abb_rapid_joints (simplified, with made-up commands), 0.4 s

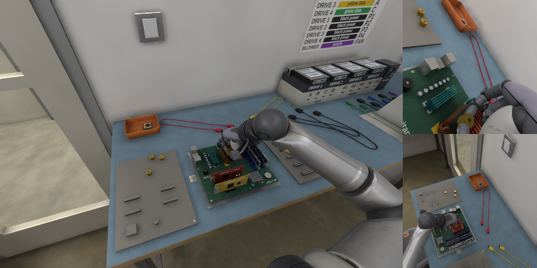R joints 145 102 55 130 76 79 -150, 405 -305 59, 0 0 -100, 100 1 0, 4, tips 15 27 90, 16 49 91, 5 38 53, -8 36 47. Torso joints 651. Base. Head -30 42. Camera 122 -44 475, 64 -37 -67, -50 -87 0
MoveAbsJ [145.0,102.4,54.7,130.2,75.6,78.8,-150.1], v10, fine, tool0;
g_MoveTo 3.9;
Set_thumb [15.1,26.5,90.3];
Set_index [16.3,48.6,91.3];
Set_middle [5.3,37.5,52.9];
Set_ring [-8.2,35.9,47.0];
Set_torso [651.3];
Set_base [0.0,0.0,0.0];
Set_head [-30.1,42.0];

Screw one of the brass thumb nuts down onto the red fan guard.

MoveAbsJ [142.3,87.4,51.8,134.0,64.3,96.9,-95.1], v150, fine, tool0;
g_MoveTo 0.0;
Set_thumb [16.0,36.6,86.2];
Set_index [17.4,38.8,86.2];
Set_middle [5.3,37.5,52.7];
Set_ring [-8.2,35.9,46.9];
Set_base [-0.1,-0.1,0.0];
Set_head [-30.2,42.0];
